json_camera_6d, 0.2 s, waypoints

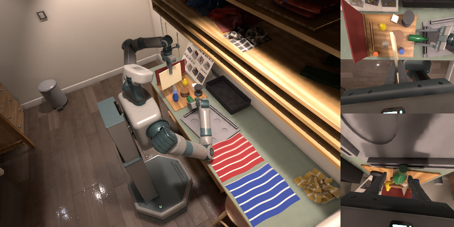R 188 -97 1755, -20 -13 97, -93 34 -15, 77. L 0 -323 1639, 10 66 74, 58 57 -59, 7. Base. Camera 1318, -11 -65 -75
{"right": {"position": [0.188, -0.097, 1.755], "rotation": [0.314, 0.930, 0.190, -0.928, 0.343, -0.146], "gripper": 0.077}, "left": {"position": [0.000, -0.323, 1.639], "rotation": [0.811, -0.488, 0.323, 0.576, 0.570, -0.586], "gripper": 0.007}, "base": [0.000, 0.000, 0.000]}

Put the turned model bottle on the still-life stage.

{"right": {"position": [0.189, -0.097, 1.755], "rotation": [0.311, 0.931, 0.192, -0.928, 0.342, -0.151], "gripper": 0.077}, "left": {"position": [0.000, -0.324, 1.638], "rotation": [0.811, -0.488, 0.323, 0.576, 0.571, -0.585], "gripper": 0.000}, "base": [-0.001, 0.001, 0.000]}
